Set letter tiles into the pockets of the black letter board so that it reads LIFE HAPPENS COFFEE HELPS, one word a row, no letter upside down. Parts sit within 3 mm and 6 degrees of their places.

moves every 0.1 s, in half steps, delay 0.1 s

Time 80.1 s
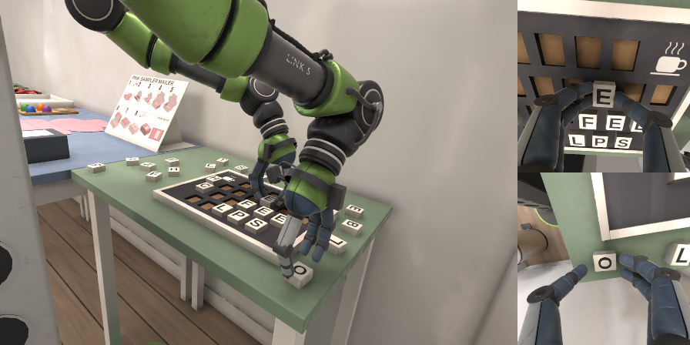C520 R522566337501600501566498575045t500468646i512530647m488530647e468474305 L513568395496600500577503436025t500521645i512478646m488479647e423477399

Lt500492498m500509497
Li500508498
Lt500491498
Lt500493498i500506498m500507498
Lt500498499i500502499m500502499
L498500499t500501500i500499500m500499500
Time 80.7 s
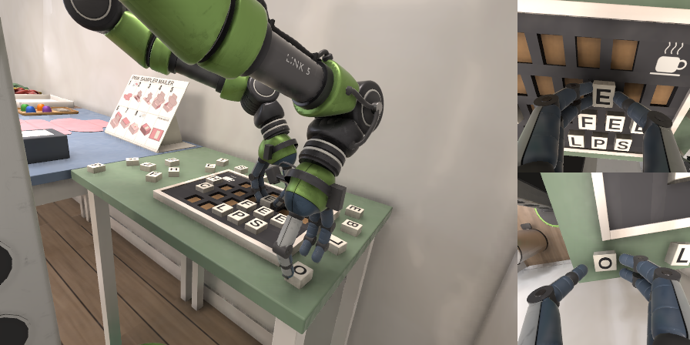C520 R522566337501600501566498575045t500468646i512530647m488530647e468474305 L513568395496600501577504436025t500521645i512478646m488479646e423477399

L498498499t500503500i500498500m500498500
L498492499t500504500i500497500m500497500
L497478500t500504500i500496500m500497500
L495464503t500504500i500498500m500497500
L490460523
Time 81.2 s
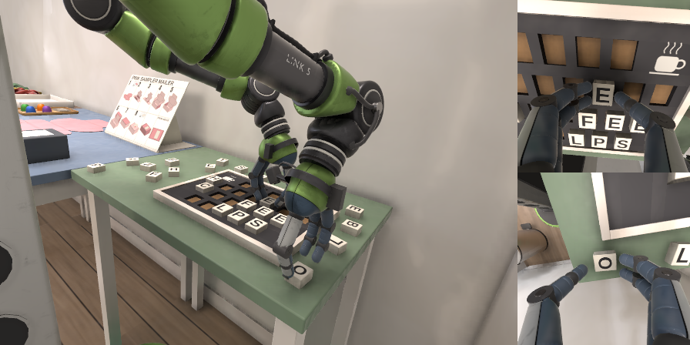C520 R522566337501600501566498575045t500468646i512530647m488530647e468474305 L513566395496600501577504436033t500525645i512474646m488475647e422477399

L483466548t500502501m500498500
L473476580501502498500t500502501i500499501
L463480608
L457484629500504497500
L452486643
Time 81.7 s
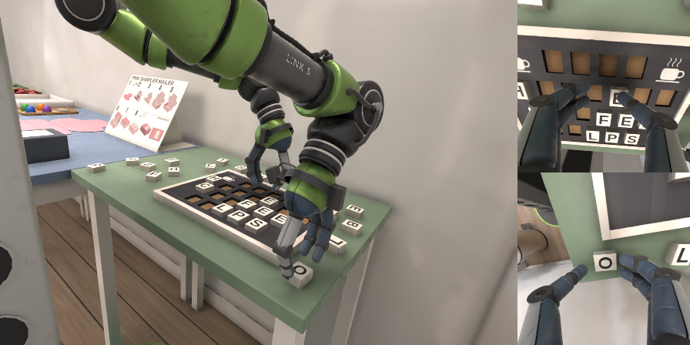C520 R522566337501600502566498575045t500468646i512530647m488530647e468474305 L509560408497600501577503436038t500528646i512472647m488473647e417477399

L449492648
L450498651501504498500
L450504651
L449508648501504498500
L455512638
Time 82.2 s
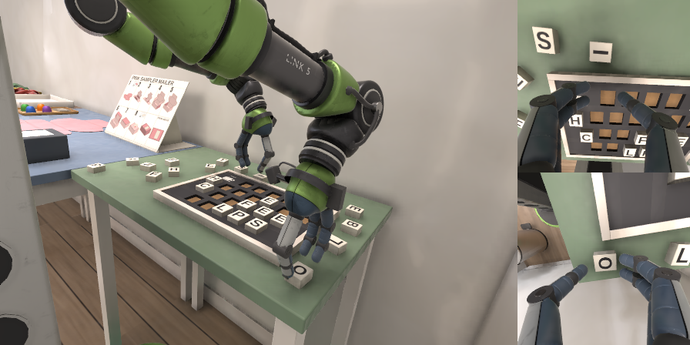C520 R522566337501600502566498575045t500468646i512530647m488530647e468474305 L501559434498600501575502434039t500528646i512472647m488472647e418477402

L459514620500504500500
L469518595
L477520568
L485522539
L491524518
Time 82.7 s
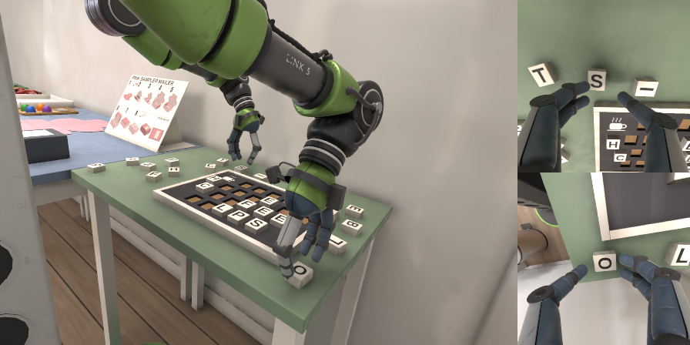C520 R522566337501600501566498575045t500468646i512530647m488530647e468474305 L493563458499600500574501433039t500528646i512472647m488472647e425475412

L497516508503500500500
L497510500
hold
hold
hold
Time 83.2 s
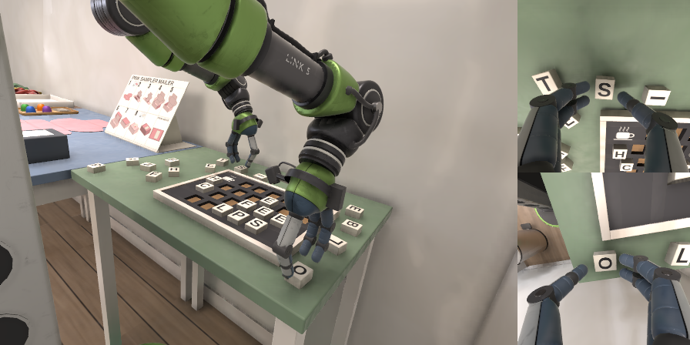C520 R522566337501600501566498575045t500468646i512530647m488530647e468474305 L493566459499600501574502433039t500528646i512472647m488472647e426475413

hold
L500506500500498500500
L501514498500494500500
L501520498
L500522497
L500518500
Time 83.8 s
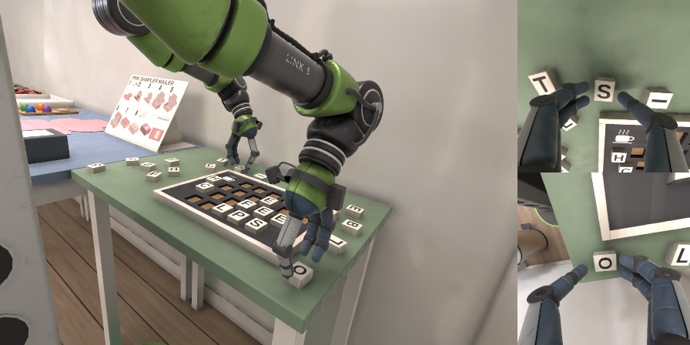C520 R522566337501600501566498575045t500468646i512530647m488530647e468474305 L493568459499600501575502434039t500528646i512472647m488472647e427475414

L498512499
hold
L498502499
hold
hold
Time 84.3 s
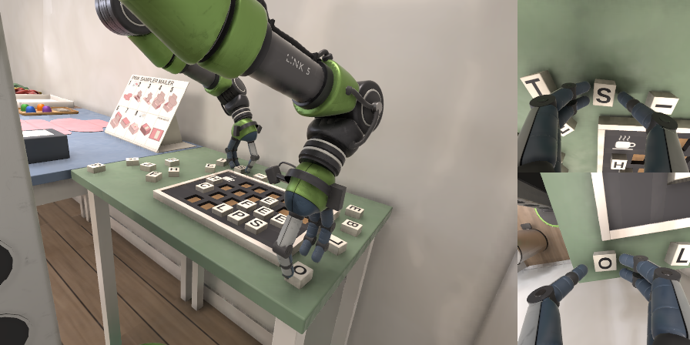C520 R522566337501600501566498575045t500468646i512530647m488530647e468474305 L493570459499600501576502435039t500528646i512472647m488472647e427474415

L498500499t500495500i500505500m500504500
L498502499i500506500m500505500
Lt500495500i500506500m500505500
Lt500499500i500502500m500501500
L498498499t500494498i500505498m500504499
L498496499t500489496i500509497m500508498
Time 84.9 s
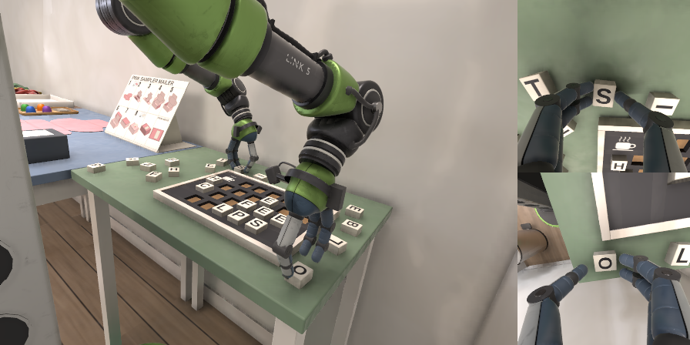C520 R522566337501600501566498575045t500468646i512530647m488530647e468474305 L493571459499600501576502435028t500523645i512478647m488477647e428474415

L498488499t500487496i500510497m500510497
L498476499t500488496i500510497
L498458499
L501446496
L510444477t500490497
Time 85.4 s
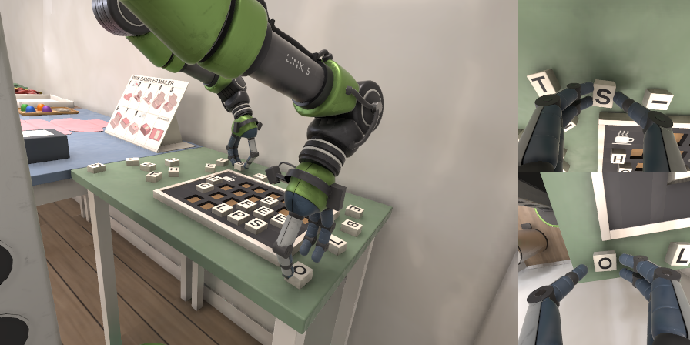C520 R522566337501600501566498575045t500468646i512530647m488530647e468474305 L493566460499600501576502435025t500521645i512479646m488478646e426475413

L520452452497500500500
L539462418496498499500
L552474388493498499500
L565480365494498498500
L571486352494498498500
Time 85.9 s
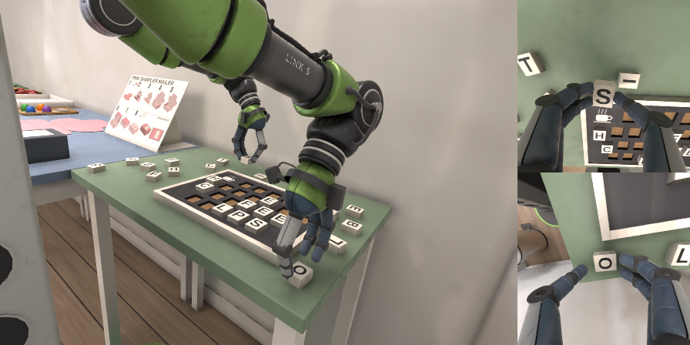C520 R522566337501600501566498575045t500468646i512530647m488530647e468474305 L501558444499600499576500435025t500521645i512479646m488478646e422476406

L573488346492498497500
L574492342491496498500
L574498342490496497500
L576502341490496497500
L575506343
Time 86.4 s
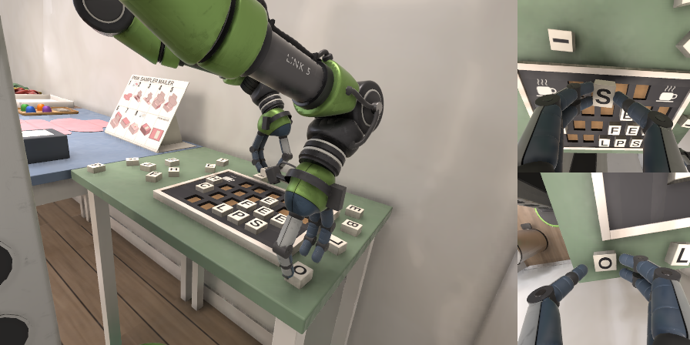C520 R522566337501600501566498575045t500468646i512530647m488530647e468474305 L515557413500600494577497437025t500521645i512479646m488478646e424476402

L574510344492498497500
L567514357492498497500
L558518375492496497500
L544520402
L533524429494498498500
